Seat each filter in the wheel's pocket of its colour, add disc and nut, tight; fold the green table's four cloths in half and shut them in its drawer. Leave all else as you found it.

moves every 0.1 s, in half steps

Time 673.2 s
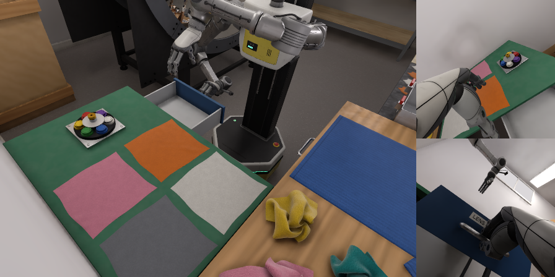C546 R504719545440542432472409469000t517540632i525554634m507552633r489547560e494694654 L481631480500600500566500575104t509510633i525388635m507387635r489387631e574585455

R507494507t491525489
R516494515t491525489m498493496
R523494522t491525489
R526494525t491525489
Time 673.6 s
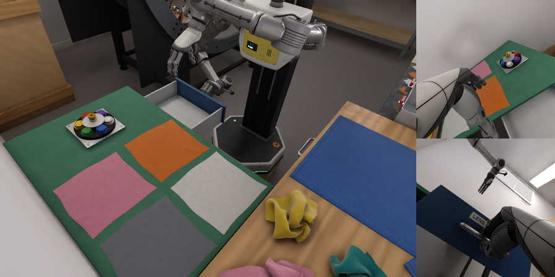C546 R506719547440542432472409469000t517540632i525555634m508553633r489547560e495694655 L481631480500600500566500575104t509510633i525388635m506387635r489387631e574585455

R522494521t491525489m498492495
Rt491525489m498491494
Rt491525489
Rt491525489m497492495
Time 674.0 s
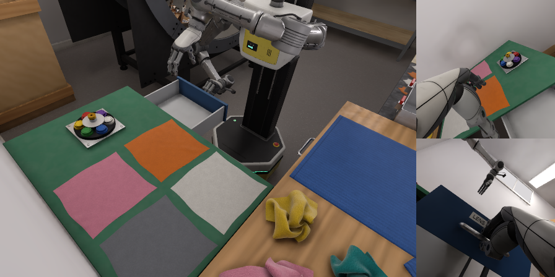C546 R508719549440542432472409469000t517540632i525554634m509552633r489547560e497694657 L481631480500600500566500575104t509510633i525388635m507387635r489387631e574585455

Rt491525489
Rt495513496i500498499m499496498
Rt500499500i500499500m502499500
Ri500501500m502500500
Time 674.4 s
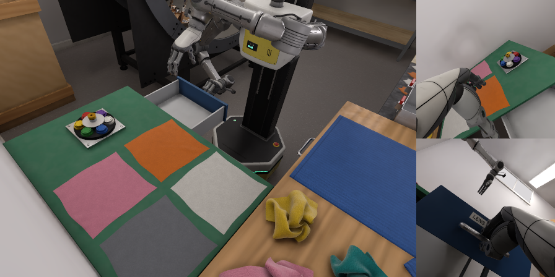C546 R508719549440542432472409469000t517539633i525555634m508553634r489547560e496693657 L481631480500600500566500575104t509510633i525388635m507387635r489387631e574585455

Rm501501499
Rt500501499i500502500m501501499
R503498503i500502500m500502499
Rt500498499i500506500m501505499
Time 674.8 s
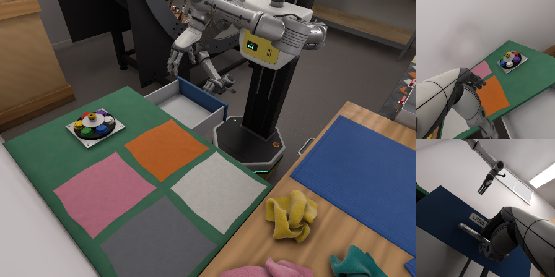C546 R508718549440542432472409469004t516536633i525557634m509555633r489547560e496693657 L481631480500600500566500575104t509510633i525388635m507387635r489387631e574585455

Rt499492501i501512501m501514501r500498505
Rt498486501i500513501m500518501r500497507
Rt497485501i501515501m498517502r500497507
Ri500511500m498511501r500499506
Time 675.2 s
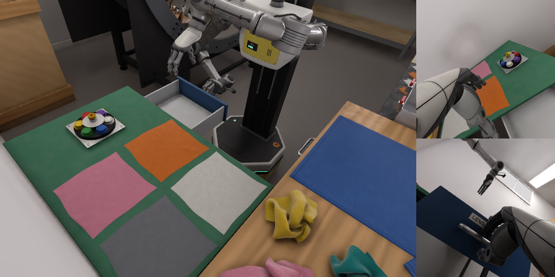C546 R509718549440542432471409469036t514521634i526573635m508575634r489543568e496693657 L481631480500600500566500575104t509510633i525388635m507387635r489387631e574585455

Rt499497500m498506501
Rt500501500i500503500
Rt500502500r500500501
Rt500503500
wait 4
R500500500
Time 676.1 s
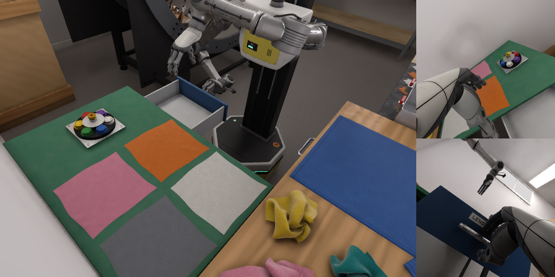C546 R509718549440542432471409469039t514523634i526578635m507579635r489544571e496693657 L481631480500600500566500575104t509510633i525388635m507387635r489387631e574585455

hold
hold
R503498500
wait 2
Lr500502500
Lr499521500
Li501500500r499555485
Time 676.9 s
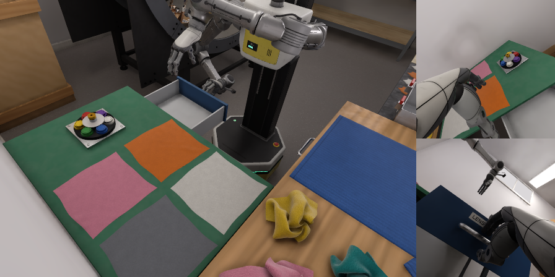C546 R508718549440542432471409469039t514523634i526578635m507579635r489544571e496693657 L481631480500600500566500575104t509510633i525388635m507387635r488393632e574585455

Lr500562458
Lr501543444
Lr502515458
hold
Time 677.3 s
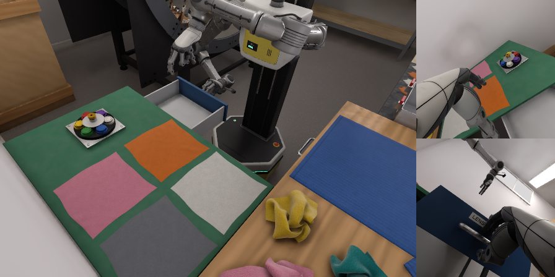C546 R508718549440542432471409469039t514523634i526578635m507579635r489544571e496693657 L481631480500600500566500575104t509510633i526388635m507387635r489457577e574585455

Lr501500494
Lt500498501i500502501m500502500
R506496503 L503500497
R507494507i500501500 L506500494t500497501
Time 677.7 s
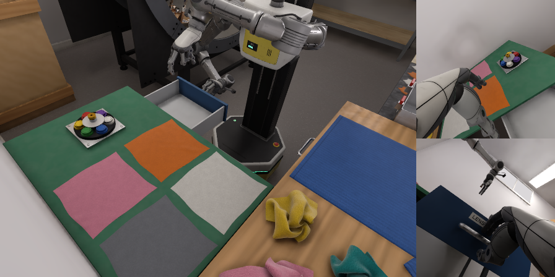C546 R509718549440542432471409469039t514523634i526578635m507579635r489544571e496693657 L481631480500600500566500575103t509509633i526390636m506389635r490457571e574585455

R512492511 L505502489t500499500i500499499m500501500
R516488515e500496506 L507504484t500491502i500502501m500505501r500499498
R517480519 L508508480t500500499i500499499m500503500r499500500
R516472521t500499500 L508510474500502500500t500498500i500500499m500504500
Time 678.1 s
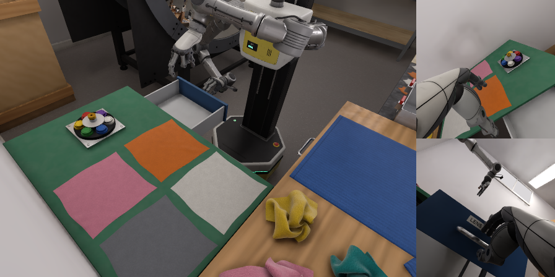C546 R511716552440542432471409469040t514523634i526579635m507579635r489544571e497692659 L482633477500600500566500575094t510503635i526393636m506393636r489456570e575586454

R512460519 L510514469t500500499i500501499r500500501
R506448517 L512516464t500494501i500502501m500503500
R497436511 L512516459500502500500t500482502i500508502m500509500r500499497
R492428509i500501500m500501500 L511518453t500499500i500503500m500502500r500500501
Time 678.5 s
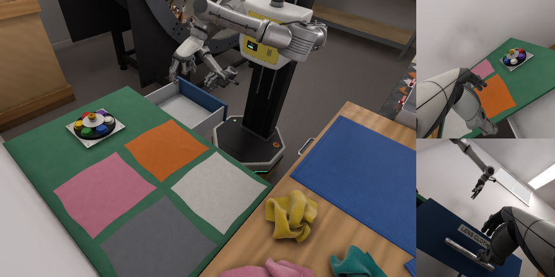C546 R512706556440543433471410468041t514522634i526579635m507579635r489544571e496689663 L483636469501600500567500574085t511498635i526395637m506397636r489456570e579589450

R485422505e473474508 L514522450t500502499i500500499m500501500r500500501
R476418499 L514522447499502501500t499505498i500498498m501500500
R463424484 L514522447i500502499m500502500
R450436469 L514522447501502501500t500498500i500504500m500504500
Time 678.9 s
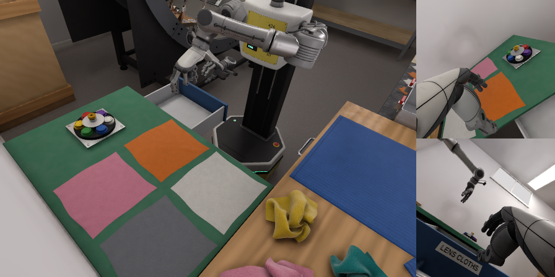C546 R508692556440543433471410468042t514522634i526580635m507580635r489544571e490683665 L485640460501600500568500573084t511498634i526397635m507399636r489456571e585592446

R439450456 L514522447501502501500t500498500i500501500m500501500
R436464448e451486462 L513522446t500490501i500505501m500505500r500500498
R433470445e451488456 L514522447499502501500t500500499i500501500m500501500r500501500
R433474442t500499500e452486457 L513522449t500499500i500504500m500504500r500500501
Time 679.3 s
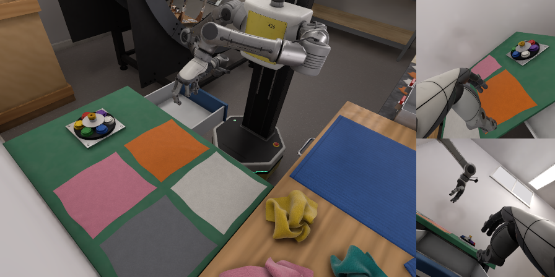C546 R493682545440543432471410468042t514522634i526580635m507580635r489544571e480680658 L488646448500600500569500572074t511492634i525402636m507404636r489457570e590597443

R435476441e456488456 L514520450500502500500t500500499r500500501
R438476438e461490452 L514520450500502500500t501496500i500504500m500504500
R443478432e465498444 L514522447i500504500
R449480426i500501500m500501500e469502437 L513522446500502500500t501496500i500504500m500504500
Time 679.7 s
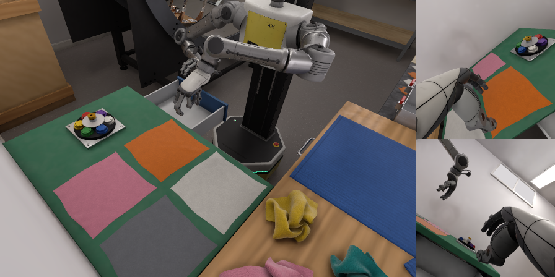C546 R480678532440543432472409468042t514521634i526580635m507580635r489544571e472678649 L490651437500600500570500571069t512491634i525406636m507407636r489457571e595600440

R456484422506500497500e471506431 L513524449i500504500
R460484418511500491500e473506424 L511526450499502501500t500493500i500502500m500503499
R462484415518500484500e471504414 L510528452499502501500t500499500m500501500
R462484412523502478500t500499500e468496406 L507528452t500497500i500503500m500503500
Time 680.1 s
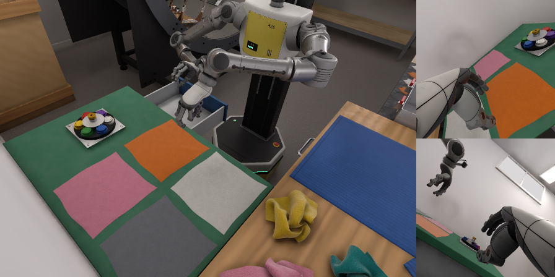C546 R471675515443551436466414462043t514521634i526581635m507581635r489544571e466678634 L492656426500600500571500570060t513486634i525409636m507410635r489457571e598605439

R464484413526500475500e466486402 L504534455500502500500i500501500m500501500
R465482412526500475500e463474399 L500536456t501489499i500504499m500505499r500500498
R464482413528500477500e465466398 L498540462499502501500t500498500i500502500m500502500r500500501
R464482410529500475500m500501500e468460395 L493540466499502501500t500498500i500505500m500504500r500500501
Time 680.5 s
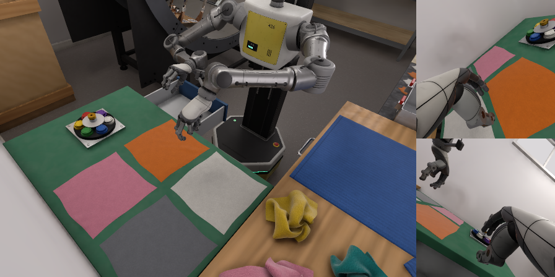C546 R464673497453571447453430447044t514521634i526581635m507581635r489544571e459674614 L492664417501600500572499569050t514480633i525413635m507414635r489457570e597610438

R462484412529500475500e472454399 L491544472499502501500t500500501i500501500m500500501r500500501
R462484412526500475500e478450399 L487544476499502501500t500491499i500504499m500504499r500500498
R464486410526502475500e483450401 L487540482499502501500t500499500i500502500m500502500r500500499
R465490409526502475500i500501500e492448396 L487536488t500496499i500504500m500504499
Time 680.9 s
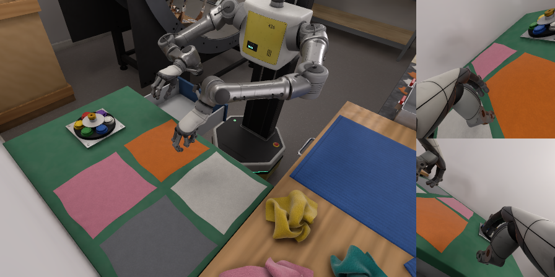C546 R457671482465585461443448436045t514520634i526581635m507582635r489544571e455664594 L489672412500600500573500568044t514477634i525416635m507417635r489457570e594616439

R469498407526500475500e500450398 L490530488t499505501i500501501m500500501r500500501
R475508413525500477500e507454402 L493526490499502501500
R482516420523500478500 L493520493
R488520425521500481500t500499500 L494514494t500501500
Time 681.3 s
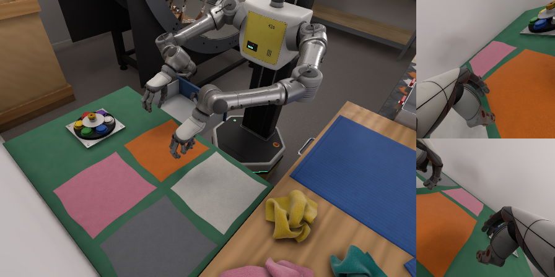C546 R451674462483597481436474428045t514520634i526582635m507582635r489544571e456655574 L487680409500600500574500567047t513481634i525418636m507417636r489457571e592620440

R491522434519500483500 L497508497500500500500
R493522444517502485500 L500506500
R496520452512502487500
R498518459511500488500i500501500m500501500
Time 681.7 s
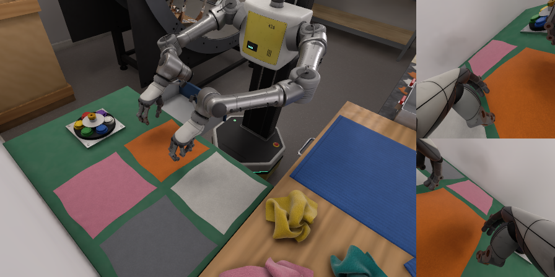C546 R450678450494600493434491426046t514520634i526582635m507582635r489544571e461650560 L486681408500600500574500567047t513481634i525417636m507417636r489457571e591621440

R498514468510500490500
R497510475508502494500
R498508484506502497500
R500504492503500497500
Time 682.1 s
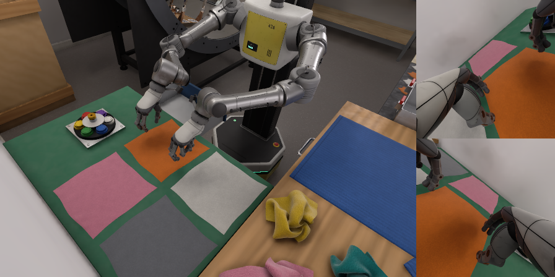C546 R450681444499600500433500426047t514520634i526583635m507583635r489544571e465647552 L486681408500600500574500567047t513481634i525417636m507417636r489457571e591621440

R501500496
R500498500
hold
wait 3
R499498504 L502496504
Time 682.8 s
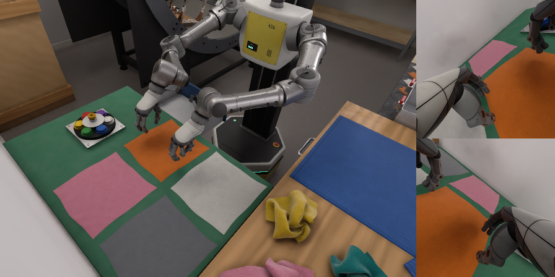C546 R450682444500600500433500425047t514520634i526583635m507583635r489544571e465647551 L486681408500600500574500567047t513481634i525417636m507417636r489457571e591621440

hold
hold
hold
R501502501 L503502503
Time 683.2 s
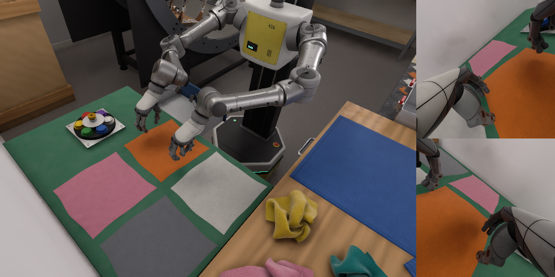C546 R450682444500600500433500425047t514520634i526583635m507583635r489544571e465647552 L486681408500600500574500567047t513481634i525417636m507417636r489457571e591621440

R501508501 L502508504
R503516503 L500516503
R502524504 L499524501
R500528503 L499528501
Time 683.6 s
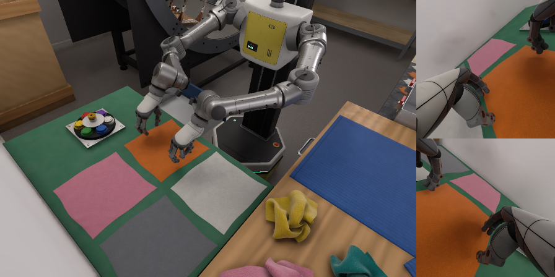C546 R450685444500600500433500425047t514520634i526583635m507583635r489544571e466649552 L486684408500600500574500567047t513481634i525418636m507417636r489457571e590622441

R500526503 L500528503
R501520501 L500520503
R501514501 L500512503
R501508501 L502508504
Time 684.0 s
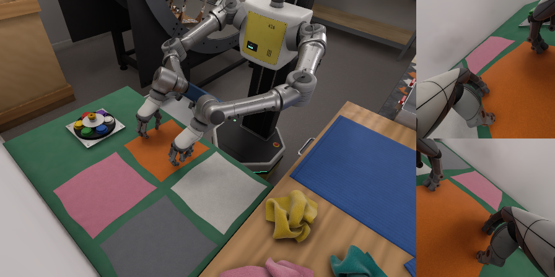C546 R450690444500600500433500425047t514520634i526583635m507583635r489544571e467651552 L485689408500600500574500567047t513481634i525418636m507417636r489457571e590625441

R502506504 L502506504
R502506504 L503504503
R500504503 L501504501
R501502501
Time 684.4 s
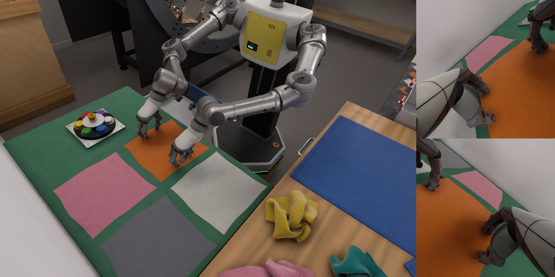C546 R450691444500600500433500425047t514520634i526582635m507583635r489544571e467652552 L486691408500600500574500567047t513481634i525418636m507417636r489457571e590626441

hold
hold
R501502501497500503500 L502500504497500503500
R503502503496500504500t500501500i500499500m500499500 L502502504496500507500t500498500i500502500m500502500
R503502503494500503500t500504500 Lt500495499i500503499m500503499
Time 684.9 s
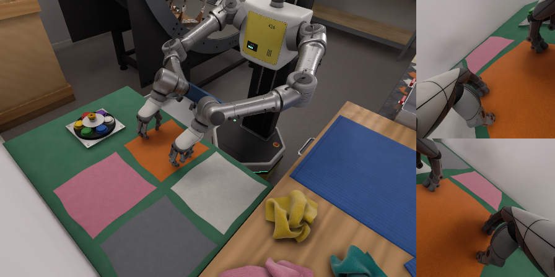C546 R450691444498600499433498425046t514520633i526582635m507582635r489544571e467653553 L485691409498600498574503567047t513481634i525418636m507418636r489457571e591626441

R501502501t501510499i499495500m500495499r500500498 Lt501490499i500505499m500504499r500500497
Rt501517497i499492499m499493498r500500497 Lt500498500i501500500m501500500r500500501
R501504501500500500500t501517497i499493499m499493498r500500497 Li500499500m500499500r500500501
Rt499494501i500503500m500503501r500500502 Lt500501500
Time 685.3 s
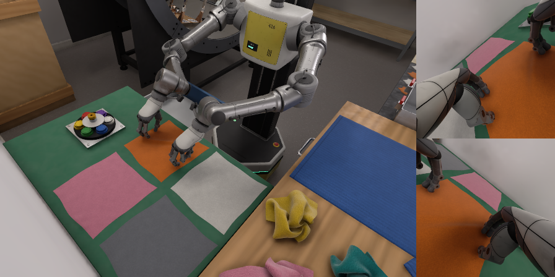C546 R450691444498600497433497425027t516532632i525575634m506576633r489544568e467653553 L485691409497600498574503567042t514478634i526420635m507420635r489457571e591626441

Rt498487502i501506501 Li500499500
Rt497483503
Rt498487502i500499500m500499500 Lt500499500
Rt498489502i500498500m500498500 Lt500494500i500502500m500502500r500500499
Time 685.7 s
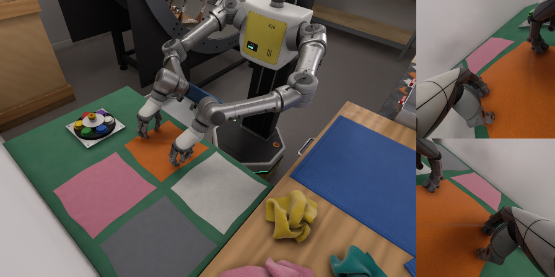C546 R450691444498600497433496425039t514525634i526580635m507580635r489544571e467653553 L485691409497600498574503567043t514479634i526419635m507419635r489457571e591626441

Rt498490501 Lt501488498i499506499m500505499r500500497
Lt502481496i499509499m500508498r500500497
R500504503t500499500i500498500m500498500 Lt502479495i499509498m500509498r500500497
Rt500504500 Lt501486497i500507499m500507499r500500497
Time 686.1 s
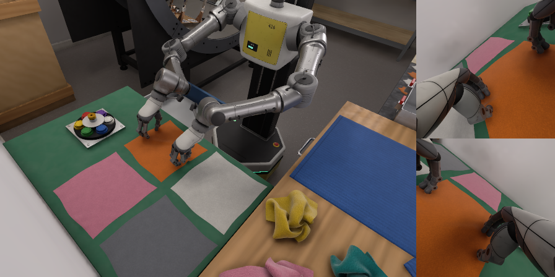C546 R450691444498600497433497425039t514523634i526578635m507578635r489544571e467653553 L485692409497600498574503567019t517462631i525428634m507427633r489456568e591626441

Rt501511498i499495499m500496499r500500497 Lt497514503i501495501m500496502r500500503
Rt501518496i499492498m500493498 Lt496521505i501493502
Rt500500501i500501500m500500501r500500501
Rt499493501
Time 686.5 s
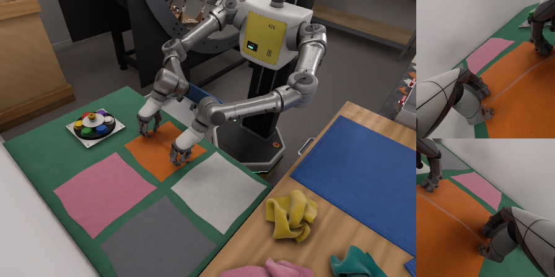C546 R450691444498600497433497425022t516534632i525572634m507573634r489544569e467653553 L485691409497600498574504567032t515472634i526424635m507424635r489457571e591626441

Rt498489502 Lt499508501
Rt499495501m500499500 Lt499506501i500502500m500502500
hold
Rt500502500i500498500m500497499r500500499
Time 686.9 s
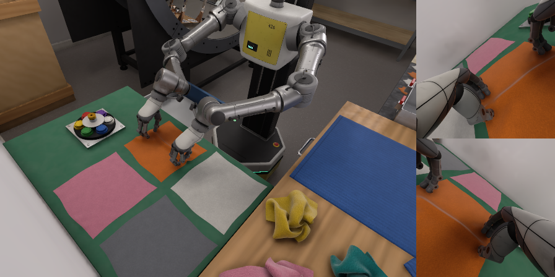C546 R450691444498600497433496425028t515531633i525577635m507574635r489544571e467653553 L485691409497600498574504567032t515473634i526425635m507425635r489456571e591626441

Rt499495501m501500500r500499500
Rt499497501m500499500r500499500 Lt500501500
Ri500501500r500500501 L503502503t500495499i500502499m500502499
Rt500502500i500499500m499497499r500501499 Lt501489498i499506499m500505499r500500497
Rt499497501i500500501m500499500r500501500 Lt501483496i499508498m500507498
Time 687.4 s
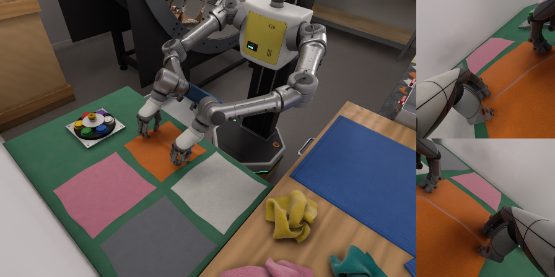C546 R450691444498600497433496425026t516532633i525575635m507573635r489543571e467653553 L485691409497600498574503567026t515470634i525428635m506428634r489456570e591626441

Rt499498500i500501500 Lt501484496i499507499m500507498r500500497
Rt500504500i500498500m500498500r500500499 Lt499508501i501497501m500497501r500500503
Rt501510498i500494499m500495499r500500497 Lt498511503i501495502m500496502r500500503
Rt501517495i499491498m500491497 Li501497501m500497502
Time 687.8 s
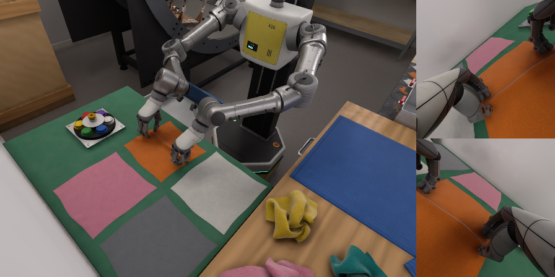C546 R450691444498600497433497425022t516533633i525573635m507570635r489544570e466653553 L485691409497600498574504567020t516465633i526430635m507429634r489457571e591626441

R501502501t502519494i499491498m500491497r500500497 Li500499500m500499500
Rt498491503i501501501m500504502r500500503 Lt499503501i500501500m500501500
Rt497486505i501504502m500505503 Lt500501501
Rt498488504m500504502 Lm500500501
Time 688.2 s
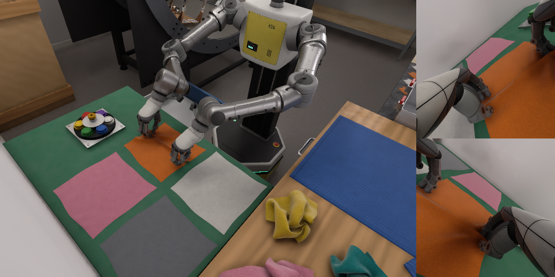C546 R450691444498600497433496425009t517542632i525567634m507567634r489544570e467653554 L485691409497600498574503567022t516467633i526429635m507429635r489456571e591626441

Rt499500500i500499499m500497499r500500499 Lt500493498i499503499m500503499r500500498
Rt500505499i499495499m500494499r500500497 Lt501486496i499507498m500507497r500500497
Rt500505499m500495499r500500497 Lt501485496i499507498m500507497r500500497
Rt500508498i499496499m500496499r500500497 Lt501483494i499509498m500508497r500500497
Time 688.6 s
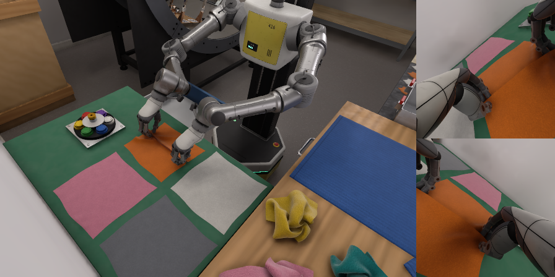C546 R450691444498600497433497425009t517540633i525566635m507563634r489544569e467653554 L485691409497600498574503567003t518455631i525436634m507435633r489456568e591626441

Rt500506498r500500497 Lt500490496r500500497
Rt499501500i500499500m500499500r500500497 Lt499494498i500504499m500504500r500500497
Rt499501500i500499500m500499500r500500497 Lt500492497i499506498m500504499r500499497
Rt500512495i500494498m499494497r500501497 Lt501480491i498512496m499510496r500499497
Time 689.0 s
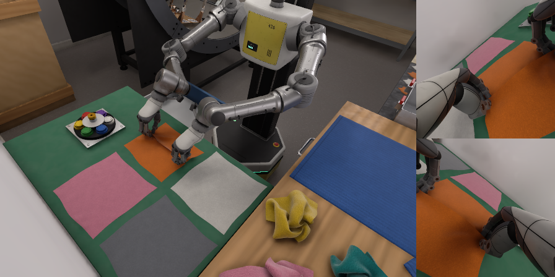C546 R450691444498600497433497425002t518544632i524564634m507562634r489544565e467653554 L485691409497600498574503567000t518452630i525437634m507438633r489456565e591626441

Rt502524488i499487495m499488494 Lt502477488i498514495m499512494r500499497
Rt503526486i498486495m499487493r500501498 Lt502476487i498515494m499512494
Rt503526486r500501498 Lt502476488i498516494m500512495r500499498
Rt503526486m499487494 Lt502476488
